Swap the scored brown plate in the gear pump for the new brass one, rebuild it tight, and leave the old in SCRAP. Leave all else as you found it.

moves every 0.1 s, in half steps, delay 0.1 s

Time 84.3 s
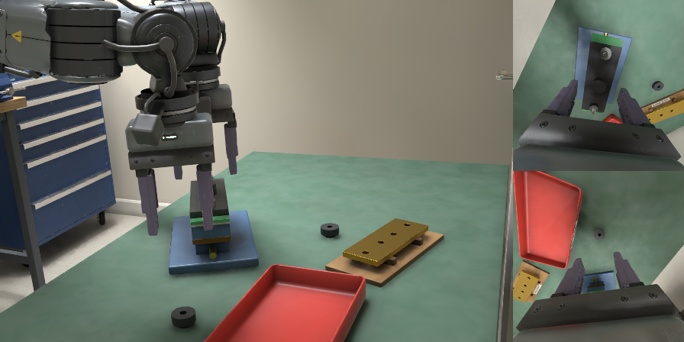C517 R472566411500600500400500491054e383495412 L475565463500600501600500510072e415506528

hold
L500506500
L500532500
L502560500
L502580502
L500584500
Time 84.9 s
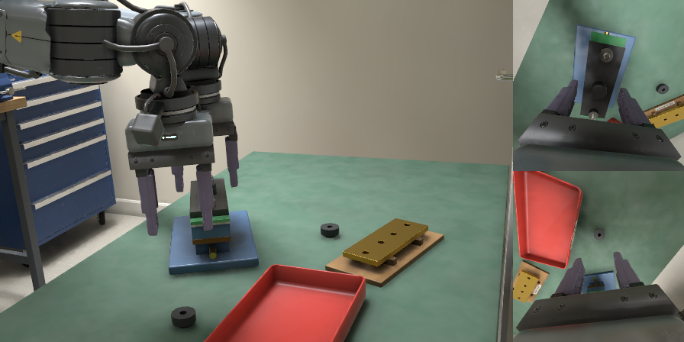C517 R472566411500600500400500491054e383495411 L475577463500600501600500510072e420506531

L500568500
L500544500
L500520500
hold
hold
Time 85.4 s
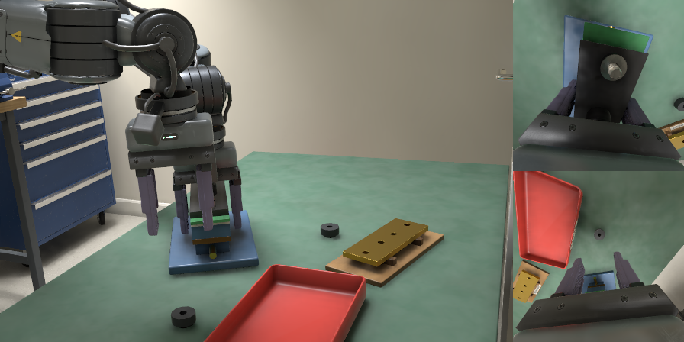C517 R471566411500600500400500491054e383495411 L475588463500600501600500510072e424505531

L500500500500500500460
L500500500500500500460
L500500500500500500460
hold
L500500500500500500460
L500500500500500500490
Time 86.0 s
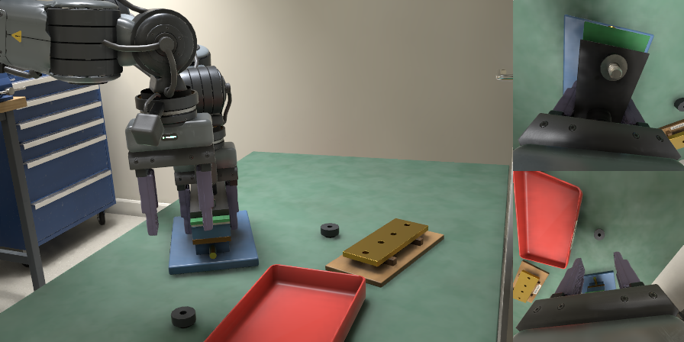C517 R472566411500600500400500491054e383495412 L475588463500600501600500510060e424505531

L500498500500500500490
L500496500500500500490
L500492500
L500484500
L502480498
L502484498
L502488500
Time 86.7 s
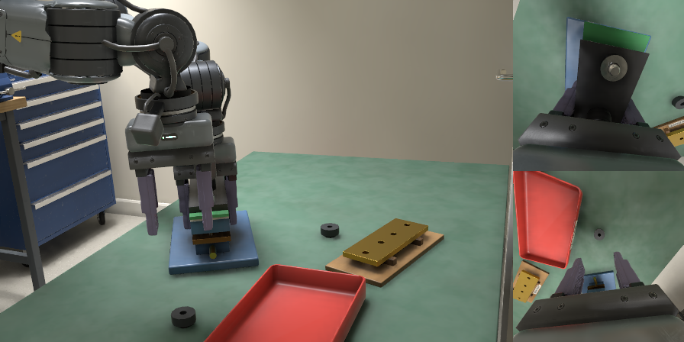C517 R471566411500600500400500491054e383495412 L475585463500600501600500510060e423506531

hold
hold
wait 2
L500470498
L500446498
L500434500
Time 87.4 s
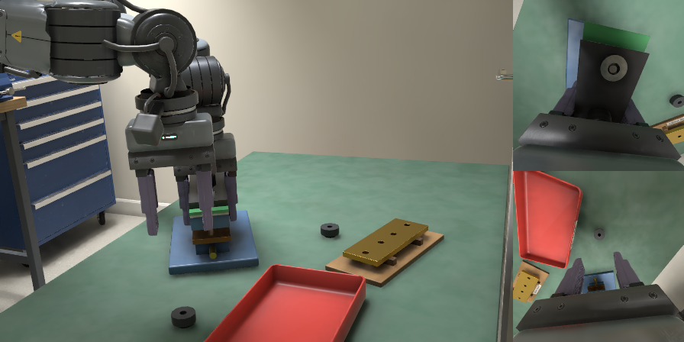C517 R471566411500600500400500491054e383495412 L475579463500600500600500510060e421506531

L502432500
L502430500
R502500504 L502432504
R504500526 L508452531
R505498550 L518472561500500500500
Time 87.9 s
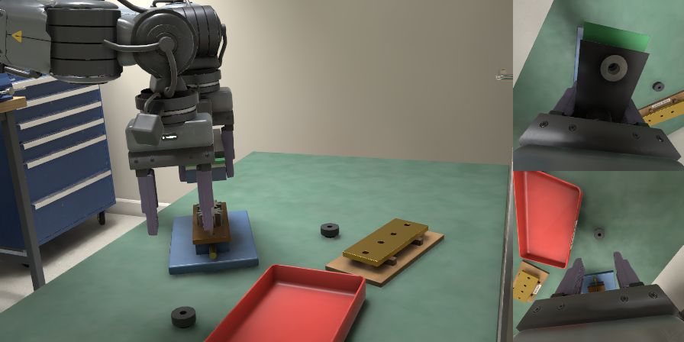C517 R472566414500600500400500491054e384496409 L476563466500600500600500510060e413506528

R505498574 L525488582
R505500586 L527496588
R507500589 L527498588
R506498591 L527498590
R506498593 L529498590
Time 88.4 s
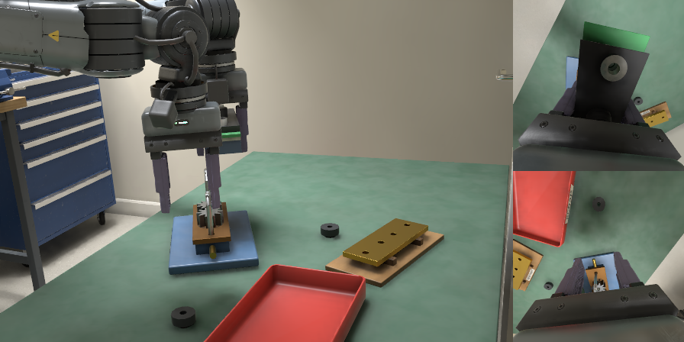C517 R473566434500600500400500491054e394499395 L482562488500600500600500510060e405506531

R506498593 L529498590
R506498591 L529498590
R505498586 L527498590
R506498570 L527496590
R505500552 L527496590
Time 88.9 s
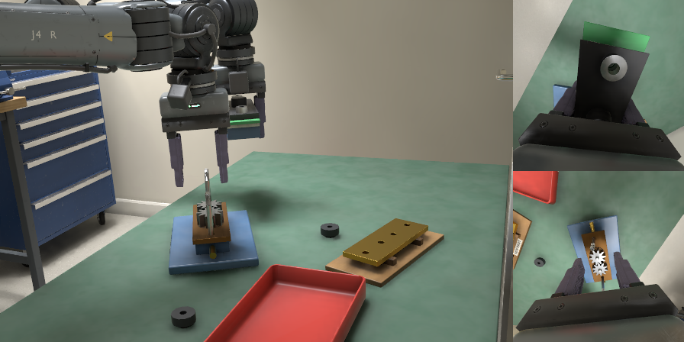C517 R475565460500600500400500491054e410504397 L490563515500600500600500509060e404506528

R502500528 L527496586
L525498582
L522496565
L517496547
R500500500 L509496525
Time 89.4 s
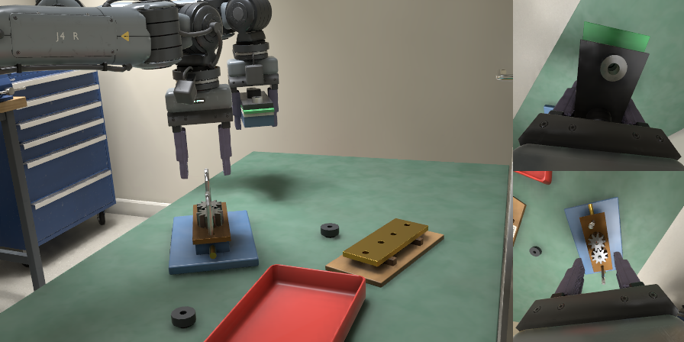C517 R475565463500600500400500491054e412504398 L495563534500600500600500510060e410506527

hold
hold
hold
hold
R499514518500498500500
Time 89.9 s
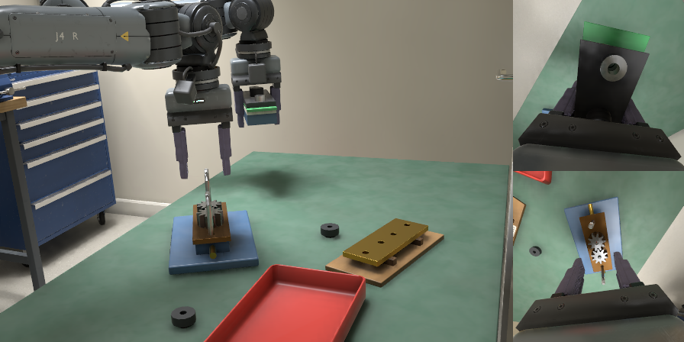C517 R475565463500600500400500491054e412504398 L496563536500600500600500510060e410506528

R498532532 L502496500
R502558526
R502576508
R500566500
R500544500
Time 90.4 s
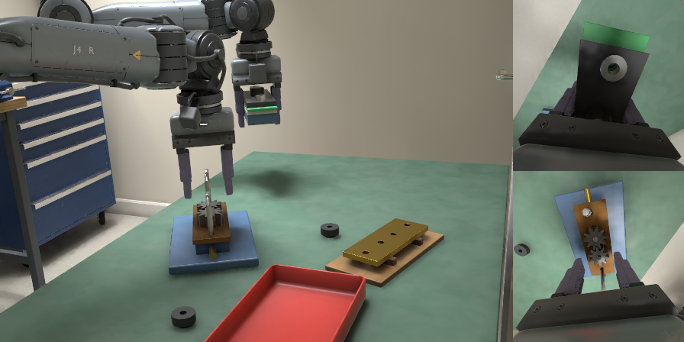C517 R474579468500600500400500490054e418505400 L496563536500600500600500510060e410506528

R502522500
R500506500
hold
hold
R502500500500500500460
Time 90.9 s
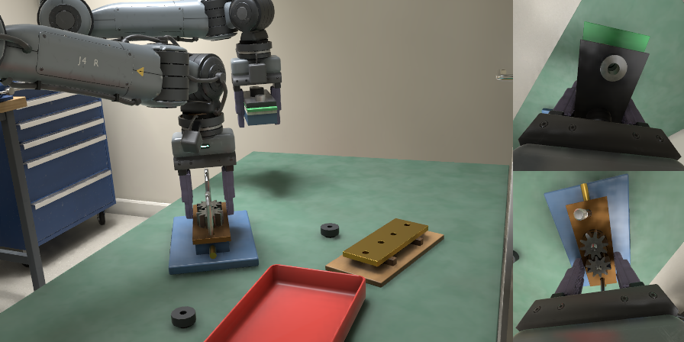C517 R475583468500600500400500490054e419506400 L496563536500600500600500510060e410506528

R502500500500500500460
R500500502500500500460
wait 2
R502498500500500500460
R502498500500500500490
R500500500500500500490
R500496500500500500490
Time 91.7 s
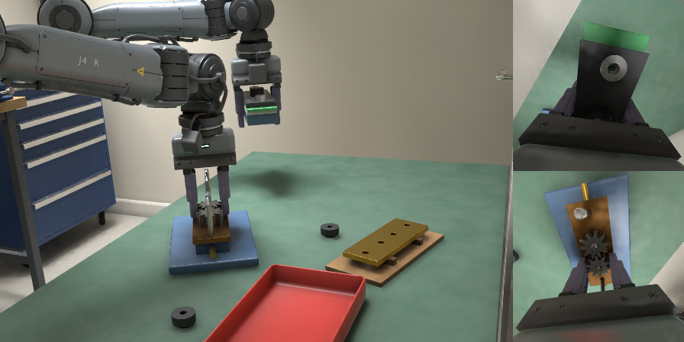C517 R475583468500600500400500490039e419506400 L496563536500600500600500510060e410506528

R500470500
R502444500
R502426500
R506420502
R526438508
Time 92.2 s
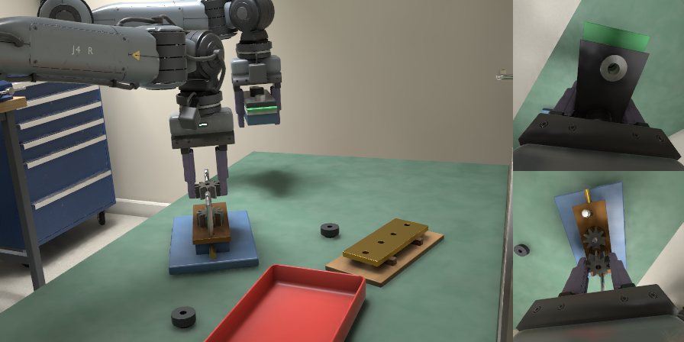C517 R475568468500600501400500490039e415505400 L496563536500600500600500510060e410506528

R553466515
R577494521
R589516525
R591532526
R585544523
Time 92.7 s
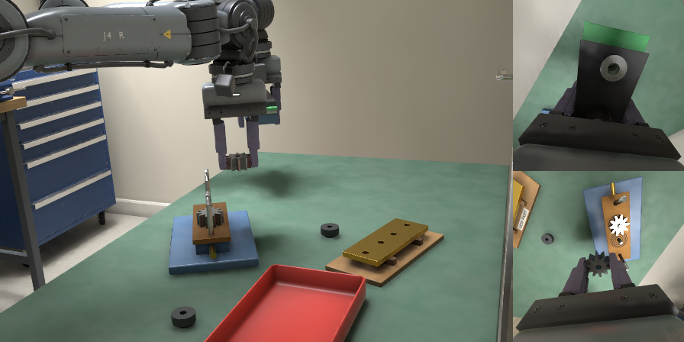C517 R492567473499600500400499490039e428506414 L496563536500600500600500510060e410506528

R567562518
R551578513
R530586506
R512582503
R502564502
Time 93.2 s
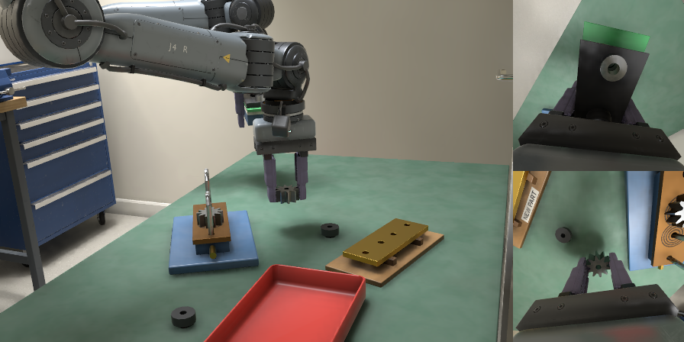C517 R507589477499600500401499490039e443504420 L496563536500600500600500510060e410506528

R500542500e507496512
R502518498
hold
R500500500
hold
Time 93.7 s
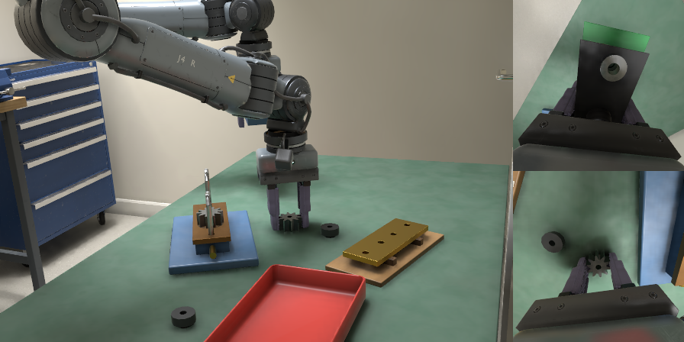C517 R507594476500600500400500490039e444503422 L496563536500600500600500510060e410506528

R500500502500500500515
hold
hold
hold
R500496500
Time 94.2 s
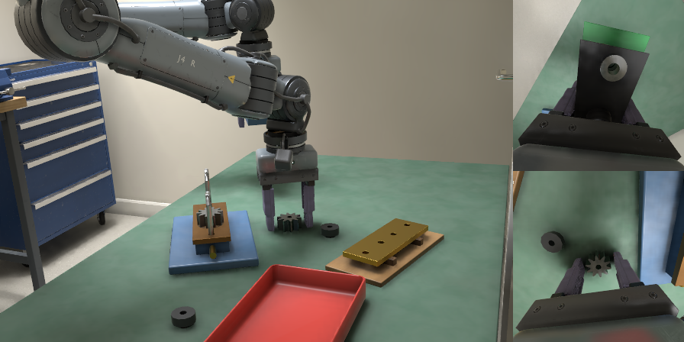C517 R507594477500600500401500490054e444503422 L496563536500600500600500510060e410506528

R500472500
R500444498
R494426496500498500500
R481422489500494500500
R459428477500488500500
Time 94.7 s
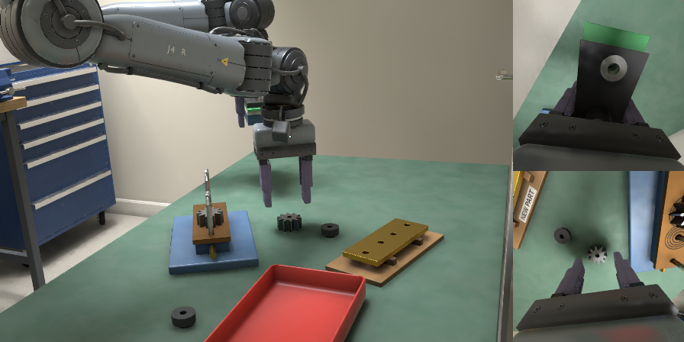C517 R505579475500600501401500488054e437505418 L496563536500600500600500510060e410506528

R442436468500484500500
R428450460500480500500
R421462455498476502500
R417466453498476502500
R421470455500478500500
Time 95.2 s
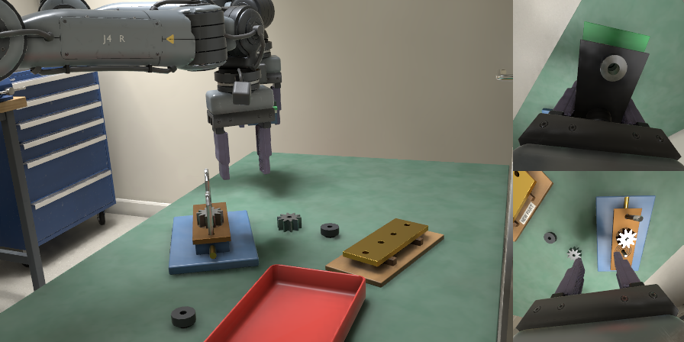C517 R483565463500600500405500467054e417506406 L496563536500600500600500510060e410506528

R438490466500482500500
R459510477500488502500
R483512491
R494504498500498500500
hold
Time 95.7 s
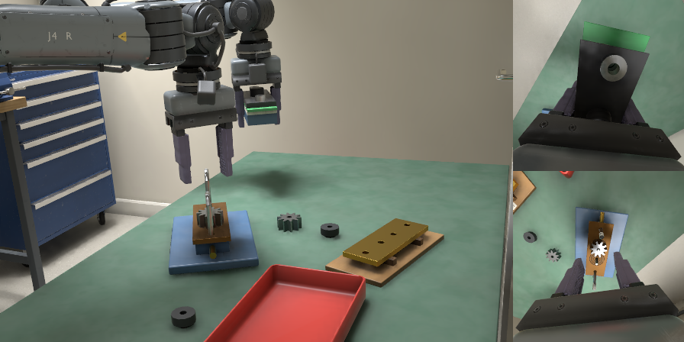C517 R475565459500600500408500460054e409504399 L496563536500600500600500510060e410506528

hold
R502526502
R502552500
R502566498
R502568500
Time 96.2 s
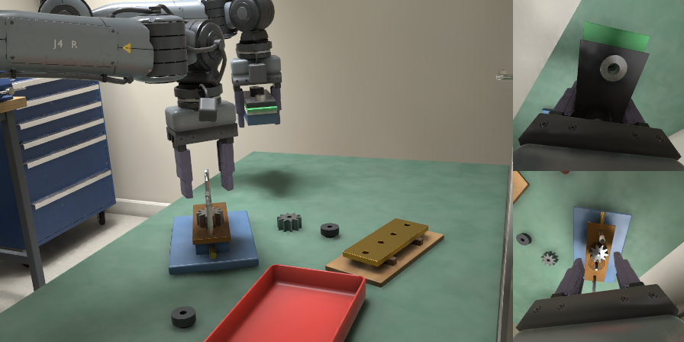C517 R475575459500600500408500460054e413504397 L496563536500600500600500510060e410506528

R500554502
R500534500
R500516500
hold
hold
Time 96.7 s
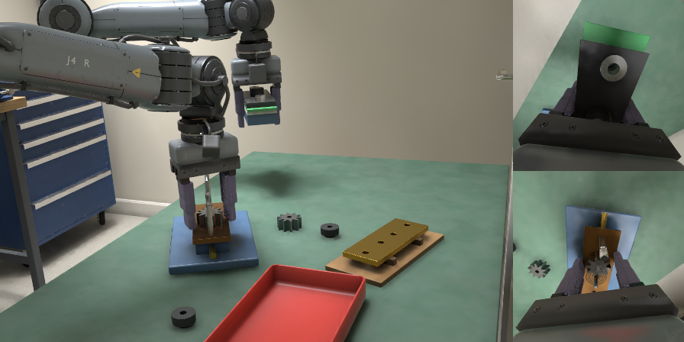C517 R475583459500600500408500460054e416505396 L496563536500600500600500510060e410506528

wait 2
R500500502500500500460
R500500502500500500460
R502500500500500500460
hold
R500500500500500500460
R500500500500500500490
R500484500500500500490
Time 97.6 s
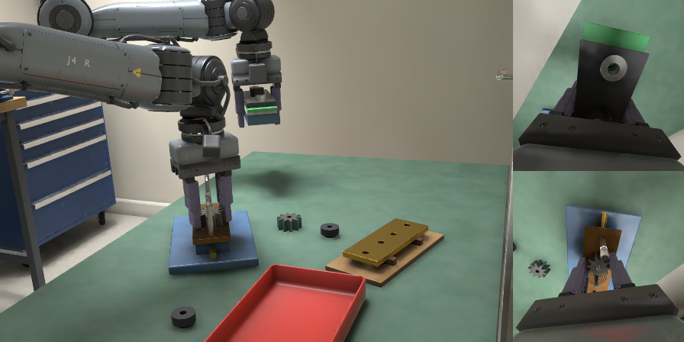C517 R475583459500600500408500460039e416505396 L496563536500600500600500510060e410506528

R500458500500500500490
R502436502
R502424502
R514428499
R534448498
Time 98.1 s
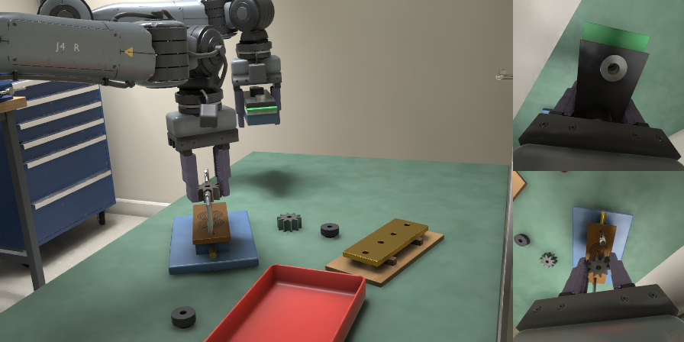C517 R476567459500600501408500460039e410504399 L496563536500600500600500510060e410506528

R560478496
R583504493
R591526494
R589540493
R575556493
